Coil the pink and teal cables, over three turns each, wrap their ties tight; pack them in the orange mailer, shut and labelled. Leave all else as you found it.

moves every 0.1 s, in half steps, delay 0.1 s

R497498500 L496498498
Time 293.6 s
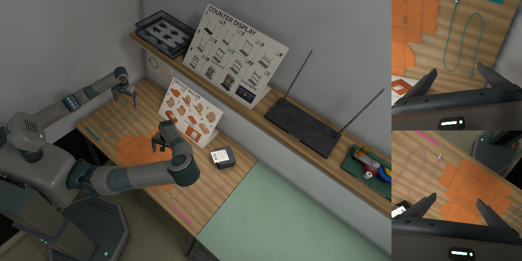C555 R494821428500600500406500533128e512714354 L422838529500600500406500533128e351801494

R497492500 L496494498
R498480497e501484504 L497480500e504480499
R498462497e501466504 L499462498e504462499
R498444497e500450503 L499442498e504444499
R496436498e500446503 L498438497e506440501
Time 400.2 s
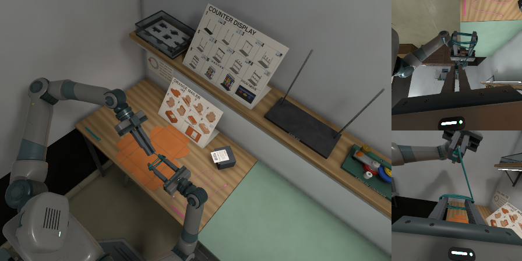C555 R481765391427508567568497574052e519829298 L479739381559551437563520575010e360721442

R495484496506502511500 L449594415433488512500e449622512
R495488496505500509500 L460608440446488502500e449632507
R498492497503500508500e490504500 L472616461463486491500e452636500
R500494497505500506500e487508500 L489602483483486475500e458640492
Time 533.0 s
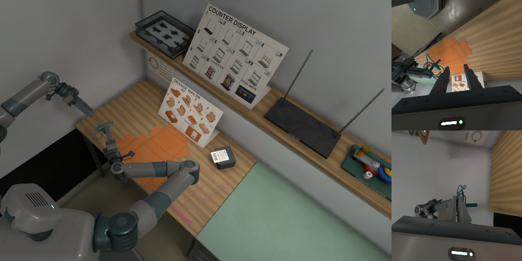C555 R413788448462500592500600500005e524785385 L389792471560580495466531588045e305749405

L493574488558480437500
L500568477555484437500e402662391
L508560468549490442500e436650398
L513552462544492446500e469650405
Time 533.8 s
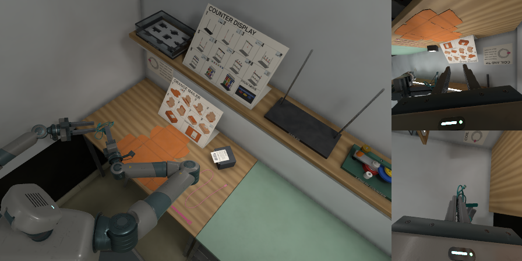C555 R413788448462500592500600500005e524785385 L391812462592517535464503593040e277800372

L548504425530496444500
L559486419524498446500
L561472425520498454500e614618416
L545472447512498470500e580568450
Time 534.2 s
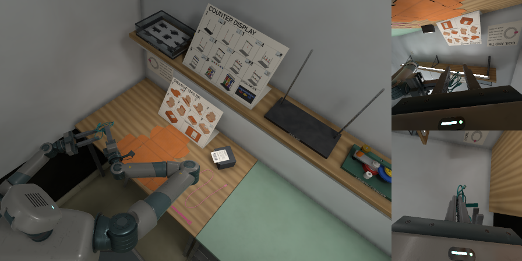C555 R413788448462500592500600500005e524785385 L398812450591483537462500593040e292829354

Le543532477
L505492491502500493500
hold
hold
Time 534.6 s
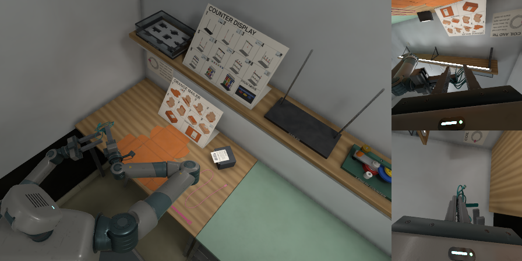C555 R413788448462500592500600500005e524785385 L403810446589472537462500592040e301838347

hold
L517488502500500500497
L532480508500500500496
L541474514
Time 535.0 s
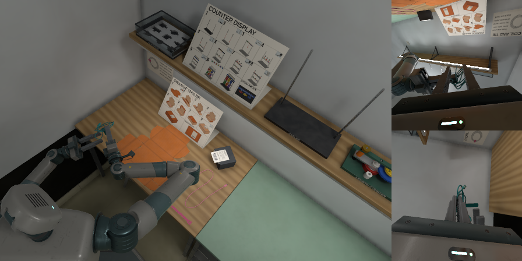C555 R413788448462500593500600500005e524785385 L404809446589472537462500592036e302838347

L540478512500500500497e517490535
L530482509e512490529
L521486507500500500497e509492521
hold
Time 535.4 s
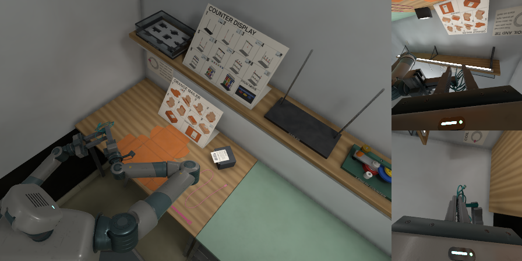C555 R414788448462500593500600500005e524785385 L410806448589472537462500592030e305837352

L504494499500500500497
hold
L500498497500500500497
hold
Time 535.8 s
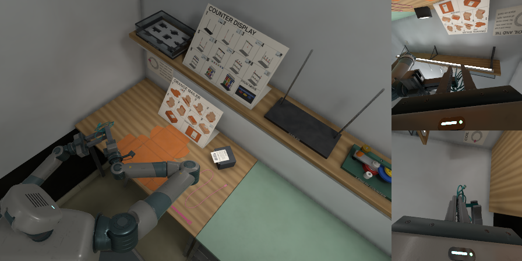C555 R413788448462500592500600500005e524785385 L411805449589472537462500592024e306837353

L499498498500500500497
hold
L499498498500500500497
hold
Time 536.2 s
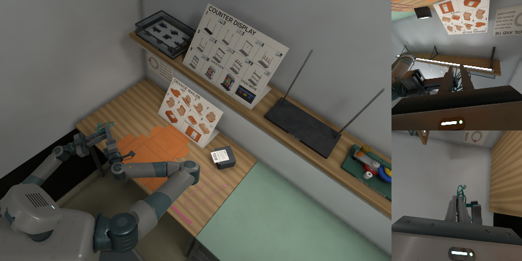C555 R413788448462500593500600500005e524785385 L411805449589472537462501592018e306837353

L500498497500500500497
hold
L500498497501500502497
hold
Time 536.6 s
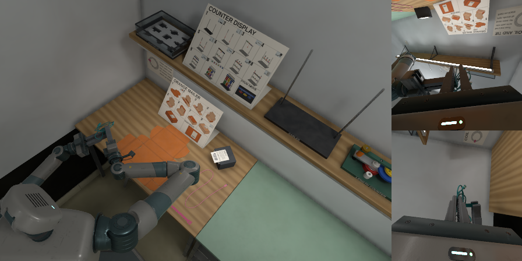C555 R413788448462500593500600500005e524785385 L411805449589472537462501592012e306837353

L499498498500500500497
hold
L500498497500500500497
hold
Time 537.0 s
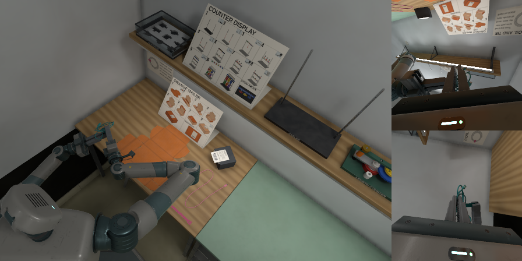C555 R413788448462500593500600500005e524785385 L411805449589472537462500592002e306836353

hold
hold
hold
L499498498500500500496
hold
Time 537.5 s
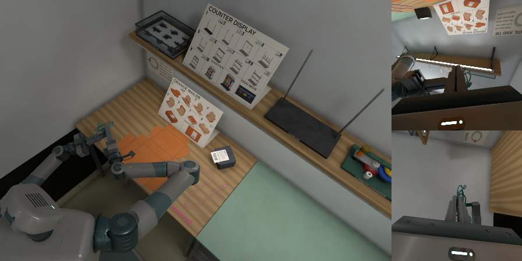C555 R413788448462500593500600500005e524785385 L411805449589472537462500592001e306836353

L500498500
L500498500500500500509
hold
L500498497500500500509
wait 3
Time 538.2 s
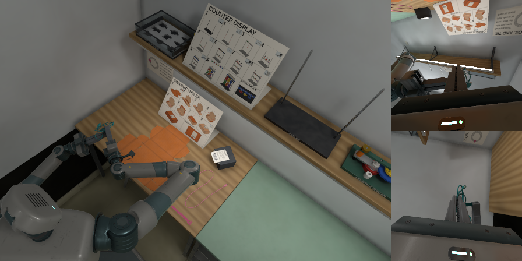C555 R413788448462500593500600500005e524785385 L411805449589472537462500592002e306836354

hold
L500500490498500497500
L501502482491500495500
L502502470477500487500
L503496465462500481500
L506490459447500471500
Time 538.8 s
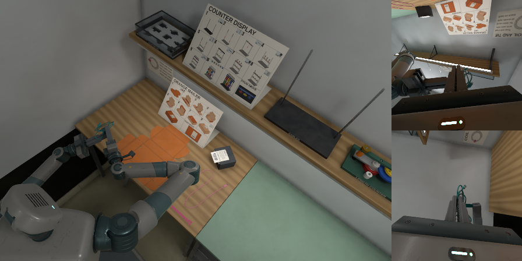C555 R413788448462500592500600500005e524785385 L412806447588472538462506592002e305837351

L508486458436498466500
L513478455426498464500
L513472455419500464500
L512466457416504467500e412408569
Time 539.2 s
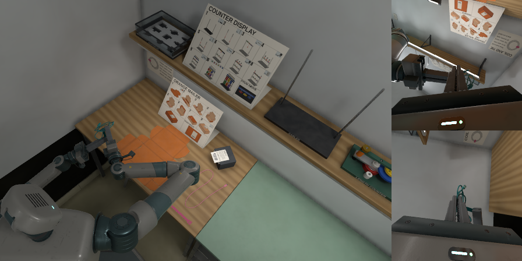C555 R413788448462500592500600500005e524785385 L413804440582472549466545582002e299837347

L510464464414508468500e411378600
L508462471415512472500e420358613
L506464478423514476500e436356606
L502476486448510485500e460394572
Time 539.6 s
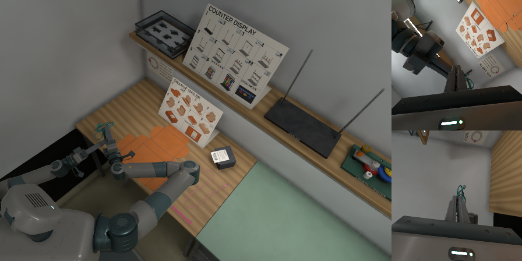C555 R413788448462500593500600500005e524785385 L416798434580484558481585549002e284819361

L499488493474506492500e480442536
L501492494e496484511
Le501498502
L500496497500500500500
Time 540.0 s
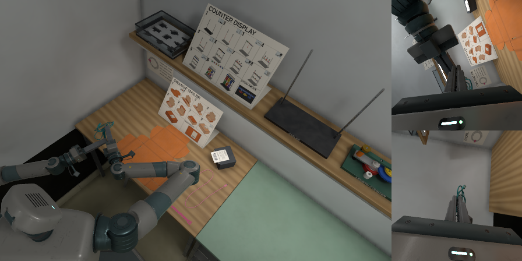C555 R413788448462500592500600500005e524785385 L416795432582493557489595529002e279805370

hold
hold
hold
hold
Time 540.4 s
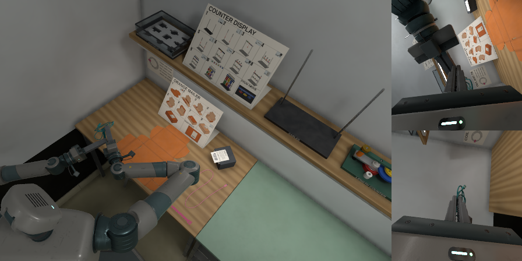C555 R413788448462500592500600500005e524785385 L416795432582493557489595528002e279805370

hold
L502496499
hold
hold
L500498497
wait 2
L501494494493504498500
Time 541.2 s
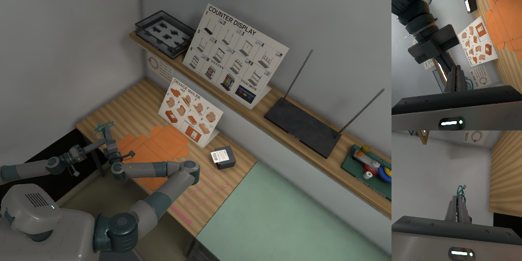C555 R413788448462500592500600500005e524784385 L416794432582493557489595528002e279805371

L504490492485508497500e490464520
L504484489477510493500e485446529
L504482489473512491500e483440531
L503488490478508492500e490456523
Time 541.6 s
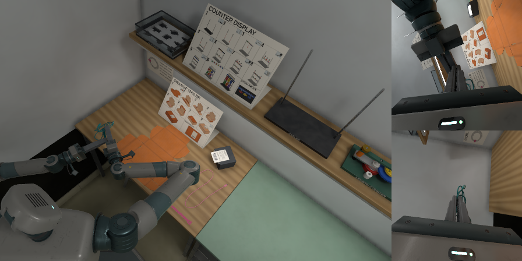C555 R413788448462500592500600500005e524784385 L416793431584496554492598520002e278800373

L501492494e494476512
Le498492504
hold
hold
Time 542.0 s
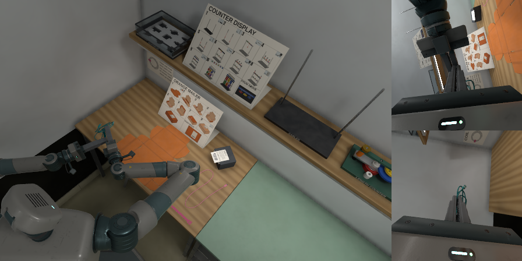C555 R413788448462500592500600500005e524785385 L416792431585497552495599513002e276795376

hold
hold
L500482497471504489500e495460519
L500466497443510476500e487422533
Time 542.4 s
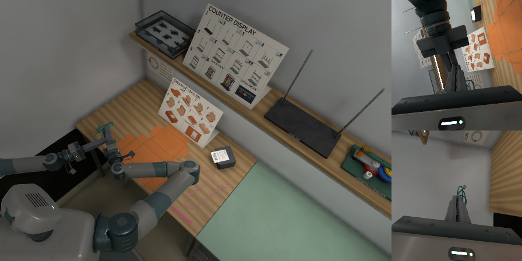C555 R413788448462500592500600500005e524785385 L416792431585497552496599512002e276795376

L498454501419512464500e482396539
L496456505411512460500e485402532
L493458513410512459500e486422521
L491458517411512458500e489444511
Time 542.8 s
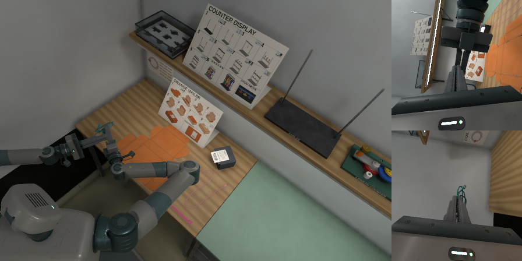C555 R413788448462500592500600500005e524784385 L416785432588503547515593466002e274781381

L488462524413510454500e490468503
L486468531412508452500e496492498
L484476535409506452500e499510496
L481482540403504451500
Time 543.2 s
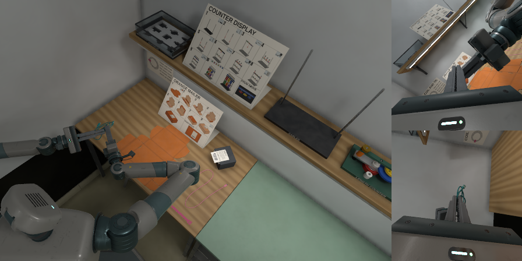C555 R413788448462500592500600500005e524784385 L414779436592502540532557424002e272773382

L481490540400502453500
L482498539404500455500
L488500527433500469500
L494500512465498484500
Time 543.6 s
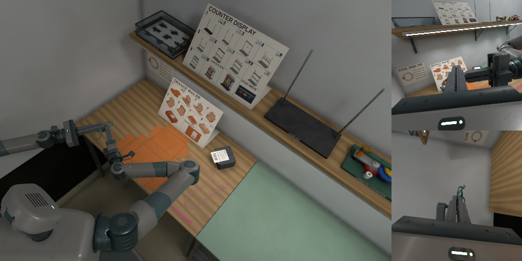C555 R413788448462500593500600500005e524785385 L411778444593500538538496407002e272775381

hold
hold
hold
hold
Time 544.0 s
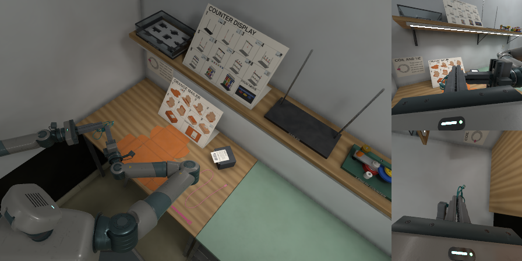C555 R413788448462500593500600500005e524785385 L411778445592500538538486409002e272776381

L495504509468500492500
L492510519435498485500
L490516526416496484500
L490520523416494487500
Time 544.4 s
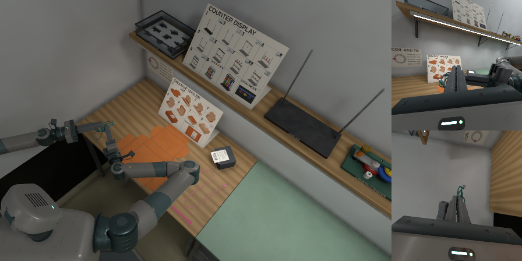C555 R413788448462500593500600500005e524785385 L410779447592503538537464414002e272773382

L492522519424492491500
L493522513431492493500
L495520509442492494500
L495518506452492494500
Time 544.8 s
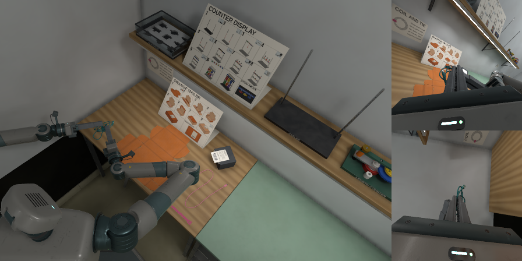C555 R413788448462500593500600500005e523785385 L408783450591515538536429440002e272760386

L497512502469494496500
L498506501484496499500
hold
hold
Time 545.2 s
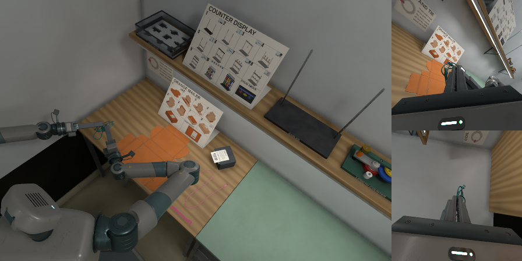C555 R413788448462500593500600500005e523785385 L408786451591520537537419455002e273754387

hold
L500496497500500500510
L500496497500500500508
L499496498
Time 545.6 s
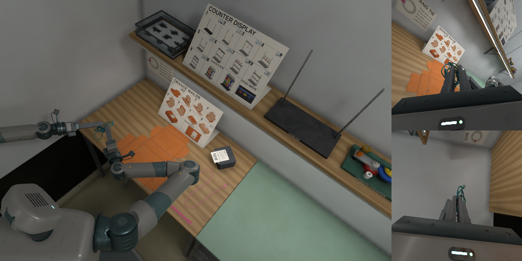C555 R413788448462500593500600500005e523785385 L408786451590521537537419455011e273753387

L496490508501500502500
L490480520501500504500
L485466529507502512500
L482460532520508522510
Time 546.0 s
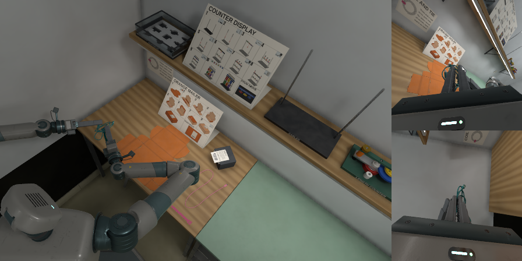C555 R413788448462500593500600500005e524785385 L407784454590522537538419455010e274751387

R497498500500490500500 L484458522550528535500e511450507
R496498501500480500500 L488464507579548543500e506494505
R494498502500472500500 L486474495597564546500
R493496501501468502500 L483482488604570546500
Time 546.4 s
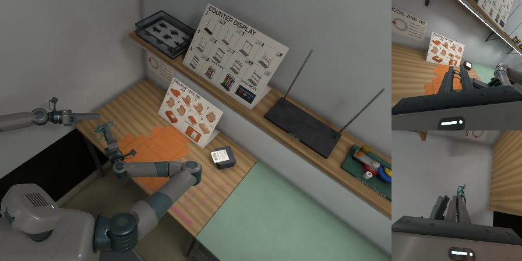C555 R413788448456500590500600500005e526783383 L405777457591529529540447426020e275742388

R493496498501468502500 L478486484604572543500
R494498499500468500500 L472490481603572541540
R495498496500468500500 L471494479602574540540
R494496499500468500500 L470498478601574538538
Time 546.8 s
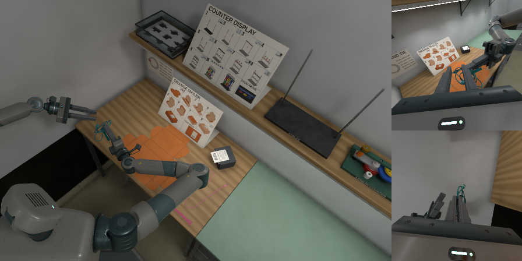C555 R412788449440500580500600500005e534779378 L400775455591540511507511401047e276748389

R495498496500468500500 L469504476598576538500
R496496498500468500500 L469510476597578536500
R495498496500468500500 L469514476591582536500e525486519
R495498496501468502500 L471518479588582535500e529480521
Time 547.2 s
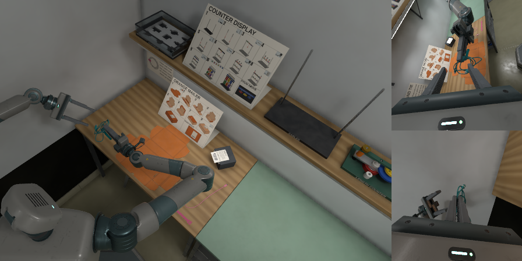C555 R411788449426500567500600500005e539776374 L395776451582557500459560431069e279749392

R495498496501468502500 L474522482583584534500e533476523
R495498496501468502500 L479526483578586535500
R495496496500468500500 L485526487573588535500
R495498496500470500500 L490528490566582532500
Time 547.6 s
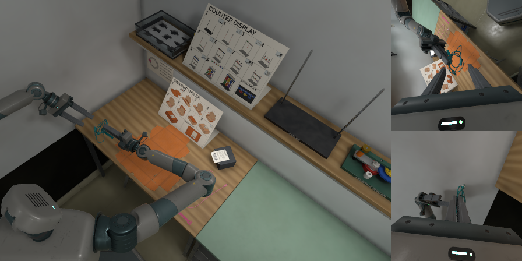C555 R410788449415499552499600500005e540781370 L391780449567574494426567495069e283745395

R498498497500480500500 L504534492544558524500
L515538493523530513500
L516530495
hold
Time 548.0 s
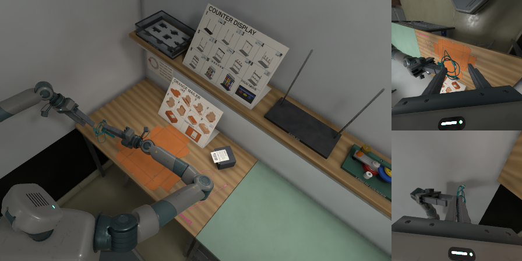C555 R410788449409500542500600500005e538789368 L392787448555583494423553535069e289744398

hold
hold
hold
hold
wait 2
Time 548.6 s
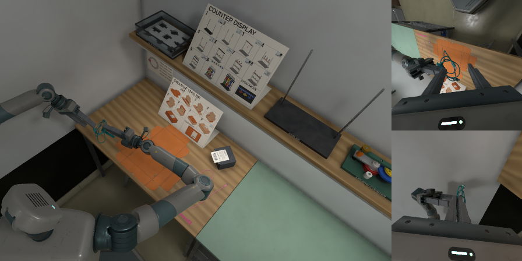C555 R410788449409500542500600500005e538789368 L392788448555583494423553535069e290745398

hold
R498496497
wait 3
L493490498
R499498498 L488480497502502496497
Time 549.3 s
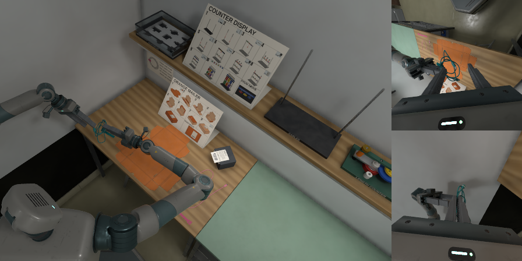C555 R410788449409500542500600500005e538789368 L392788448555583494423553535069e290745398

R499498498502512499500e494504502 L483464491506508478500e467516480
R499498498500526500500e512438521 L481454482510514457500e442548461
R499494496501540502500 L482452471512514440497e424576448
R505494496501548502500 L486456463514512433500e423592441
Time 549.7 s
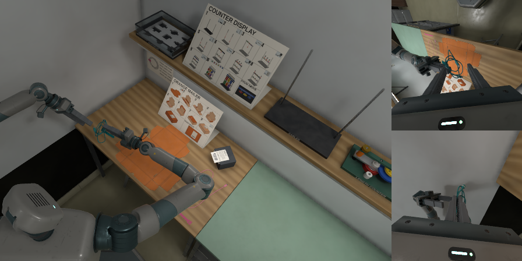C555 R409788449412499548499600500005e539787369 L390782446566574493434563541063e285747395

R510502500500546497500e491426540 L492464458514504433497e428602434
R510504500500544497500e478460540 L500472454514498436500
R510500500499542498500 L510482451512490440497
R510500497500542500500 L516494449509484443500
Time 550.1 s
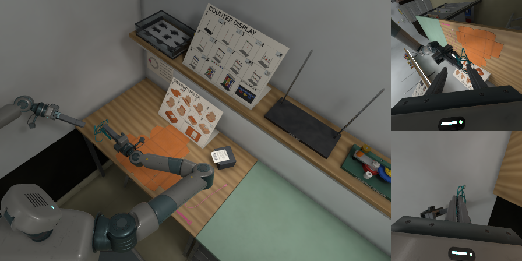C555 R410788449428499570499600500005e539773375 L389776440589545497462579548057e271763384

R509498495500542500500 L522506447507478447497
R511498494500542500500 L526516449505472451500
R511498494500544500500e436532545 L530526454505464458497
R511498494500542500500 L532534460502460463500
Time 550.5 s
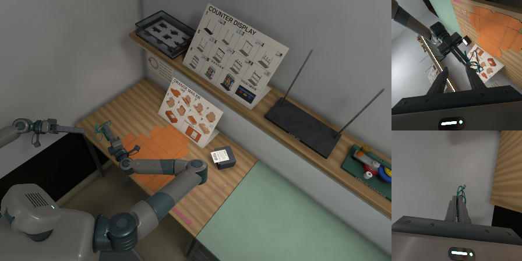C555 R412788448448500585500600500005e532775381 L393778431598515511481586547051e264780371

R506500495500530500500 L531536468501462472497
R505500496 L527532479498468481500
L525526483499472486497
L526524485497472490500e498424542
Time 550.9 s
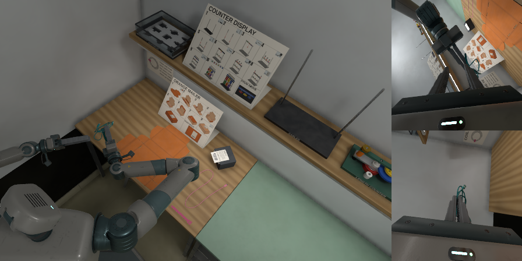C555 R413788448462500593500600500005e523779387 L397784426595500532485589544045e260788362

L523530490494468492497e513424556
L520538497492464496500e528438565
L526540510492468496497e542480561
L544532524494480489500e560528554
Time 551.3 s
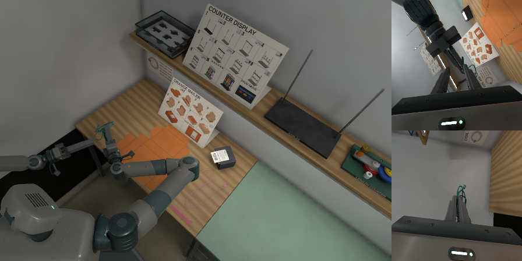C555 R413788448462500593500600500005e523780387 L401790425587497550482591538039e261776370

L546520530496490485497e555550538
L534508521
L516502508501500494497
hold
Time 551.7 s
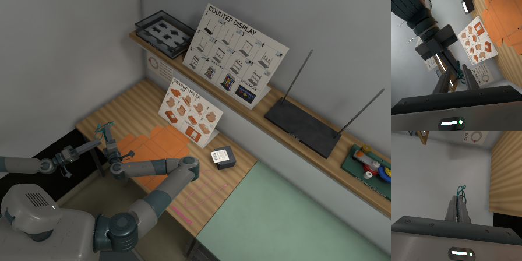C555 R413788448462500593500600500005e523780387 L408793430583492555486593534033e270781377

L499498496500500500500
hold
hold
hold
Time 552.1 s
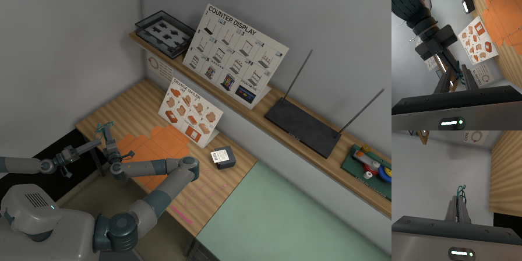C555 R413788448462500593500600500005e523780387 L408793429583492555486593534033e270782377

hold
L515498509504504502497
L529500518506508505496
L538502523506512508500
L537504522505512509497
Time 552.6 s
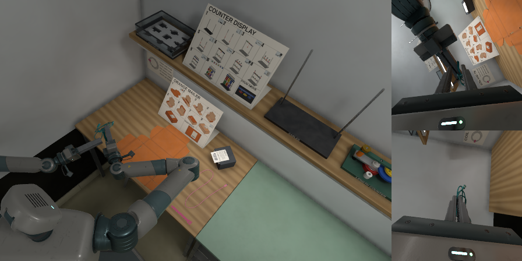C555 R413788448462500593500600500005e523780387 L410793431584492553486592536029e272782379

L525502513503510508500
hold
hold
L499498496500500500497
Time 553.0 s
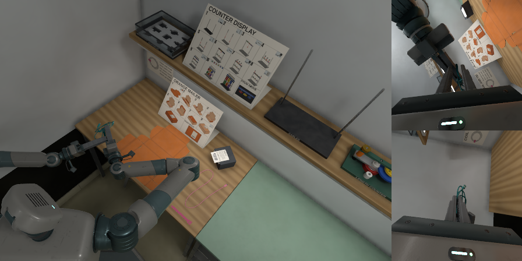C555 R413788448462500593500600500005e523780387 L415794434588494548484591539026e275781382

L500498497500500500496
hold
L500498497500500500497
hold
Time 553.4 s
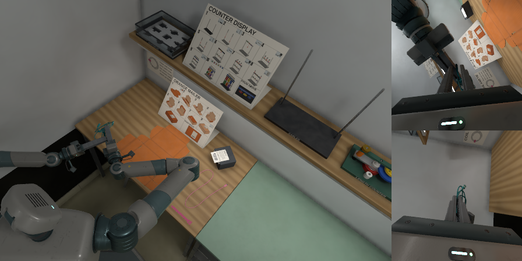C555 R413788448462500593500600500005e523780387 L415794434588494548484591539022e275781382

L500498497500500500497
L500498497
L500498497500500500497
hold
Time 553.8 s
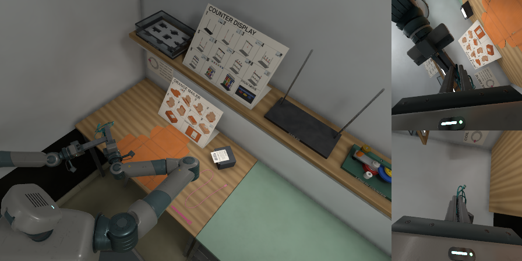C555 R413788448462500593500600500005e523780387 L415794434588494548484591539016e275781382

L500498497500500500497
hold
L500498497500500500497
hold
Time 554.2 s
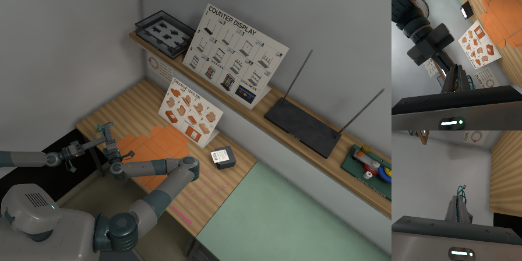C555 R413788448462500593500600500005e523780387 L415794434588495548484591539010e275781382

L500498497500500500497
hold
hold
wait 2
L502488493477500490509
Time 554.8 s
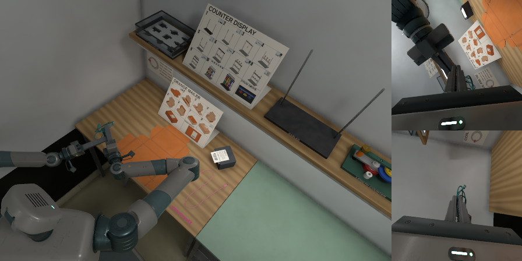C555 R413788448462500593500600500005e523780387 L415794434588495548484591539002e275781382

L504476492451500480500
L504462492424502468509
L502452493408504460500
L500448500399508455500e490446510
